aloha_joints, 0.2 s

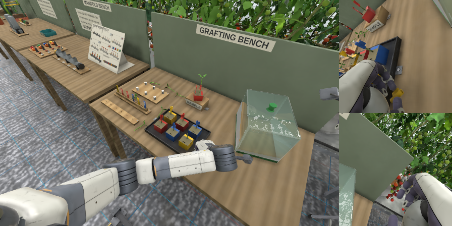R joints 56 69 -45 127 29 -91 71, 549 -375 343, 35 -19 -92, 81 -43 40, 20, tips 16 23 106, 17 71 107, 6 44 74, -10 40 66, -21 39 59. L joints 39 2 -69 86 -2 -101 73, 508 -34 31, -4 17 -98, -97 -24 -1, 6, tips 18 -31 107, 18 -60 107, 6 -44 67, -10 -42 60, -21 -41 54. Torso joints 771. Base. Head 15 45. Camera 129 21 665, 68 18 -71, 26 -97 0
[0.677, 0.028, -1.196, 1.506, -0.040, -1.766, 1.277, 0.06, 0.018, -0.031, 0.107, 0.018, -0.060, 0.107, 0.006, -0.044, 0.067, -0.010, -0.042, 0.060, -0.021, -0.041, 0.054, 0.974, 1.211, -0.781, 2.216, 0.510, -1.584, 1.234, 0.20, 0.016, 0.023, 0.106, 0.017, 0.071, 0.107, 0.006, 0.044, 0.074, -0.010, 0.040, 0.066, -0.021, 0.039, 0.059, 0.771, 0.000, 0.000, 0.000, 0.258, 0.784]

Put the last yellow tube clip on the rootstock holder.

[0.677, 0.028, -1.196, 1.505, -0.040, -1.766, 1.277, 0.05, 0.018, -0.031, 0.106, 0.018, -0.058, 0.106, 0.006, -0.044, 0.067, -0.010, -0.042, 0.059, -0.021, -0.041, 0.054, 0.974, 1.211, -0.781, 2.216, 0.510, -1.584, 1.234, 0.20, 0.017, 0.023, 0.107, 0.017, 0.072, 0.107, 0.006, 0.044, 0.074, -0.010, 0.040, 0.066, -0.021, 0.039, 0.060, 0.771, 0.000, 0.000, 0.000, 0.257, 0.784]
